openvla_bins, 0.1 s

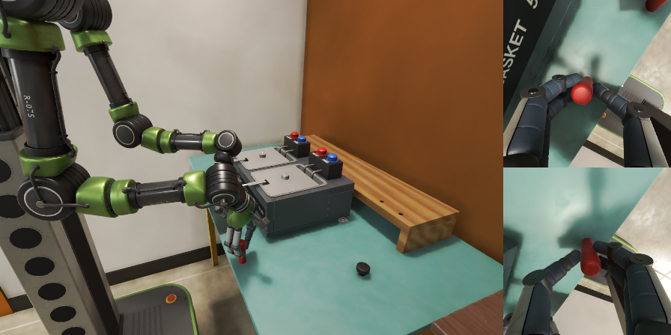R -26 221 733, 0 92 39, -56 33 -76, 15, tips 0 -16 146, 12 16 147, -12 16 147. L -61 157 876, 28 93 24, -70 37 -61, 12, tips 0 13 144, 12 -17 146, -12 -16 146. Base. Camera 1321, -3 -90 -43

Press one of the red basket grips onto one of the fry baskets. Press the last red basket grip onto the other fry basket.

128 128 128 128 128 128 0 128 129 127 128 126 127 128 126 127 128 128 128 128 128 128 0 128 128 128 128 128 128 128 128 128 128 128 128
